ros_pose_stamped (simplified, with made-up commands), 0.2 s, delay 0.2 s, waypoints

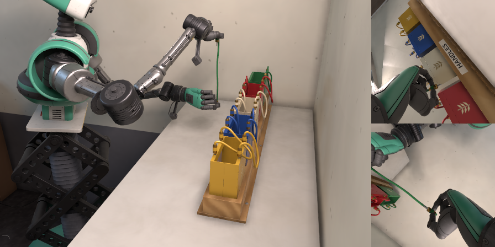R 585 -100 395, 87 46 -19, -48 86 -15, 0, tips 18 36 106, 19 56 108, 6 45 63, -10 43 56, -22 42 51. L 601 -93 140, 100 2 -5, -2 100 -3, 0, tips 17 -36 105, 20 -56 107, 7 -44 63, -10 -42 57, -22 -42 52. Base. Camera 260 -1329 641, 15 89 -42, 99 -17 -1
right_pose: {position: {x: 0.5851, y: -0.1000, z: 0.3953}, orientation: {x: -0.242, y: 0.732, z: 0.104, w: 0.629}}
right_gripper: {position: 0.0000}
right_thumb: {thumb_x: 0.0178, thumb_y: 0.0357, thumb_z: 0.1062}
right_index: {index_x: 0.0185, index_y: 0.0560, index_z: 0.1078}
right_middle: {middle_x: 0.0061, middle_y: 0.0450, middle_z: 0.0632}
right_ring: {ring_x: -0.0104, ring_y: 0.0428, ring_z: 0.0563}
right_little: {little_x: -0.0221, little_y: 0.0418, little_z: 0.0507}
left_pose: {position: {x: 0.6006, y: -0.0932, z: 0.1403}, orientation: {x: -0.019, y: 0.723, z: -0.003, w: 0.690}}
left_gripper: {position: 0.0000}
left_thumb: {thumb_x: 0.0172, thumb_y: -0.0357, thumb_z: 0.1051}
left_index: {index_x: 0.0198, index_y: -0.0562, index_z: 0.1074}
left_middle: {middle_x: 0.0067, middle_y: -0.0441, middle_z: 0.0635}
left_ring: {ring_x: -0.0097, ring_y: -0.0415, ring_z: 0.0569}
left_little: {little_x: -0.0218, little_y: -0.0417, little_z: 0.0516}
base: {forward: 0.0000, left: 0.0000, turn_left: 0.000}

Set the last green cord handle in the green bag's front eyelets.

right_pose: {position: {x: 0.5818, y: -0.1043, z: 0.3972}, orientation: {x: -0.240, y: 0.731, z: 0.104, w: 0.630}}
right_gripper: {position: 0.0003}
right_thumb: {thumb_x: 0.0195, thumb_y: 0.0479, thumb_z: 0.1010}
right_index: {index_x: 0.0225, index_y: 0.0411, index_z: 0.0969}
right_middle: {middle_x: 0.0061, middle_y: 0.0443, middle_z: 0.0639}
right_ring: {ring_x: -0.0101, ring_y: 0.0421, ring_z: 0.0566}
right_little: {little_x: -0.0210, little_y: 0.0410, little_z: 0.0514}
left_pose: {position: {x: 0.5976, y: -0.0965, z: 0.1423}, orientation: {x: -0.017, y: 0.723, z: -0.002, w: 0.691}}
left_gripper: {position: 0.0004}
left_thumb: {thumb_x: 0.0202, thumb_y: -0.0477, thumb_z: 0.0991}
left_index: {index_x: 0.0211, index_y: -0.0441, index_z: 0.0995}
left_middle: {middle_x: 0.0068, middle_y: -0.0443, middle_z: 0.0634}
left_ring: {ring_x: -0.0098, ring_y: -0.0418, ring_z: 0.0567}
left_little: {little_x: -0.0218, little_y: -0.0417, little_z: 0.0506}
base: {forward: 0.0101, left: 0.0152, turn_left: 0.010}
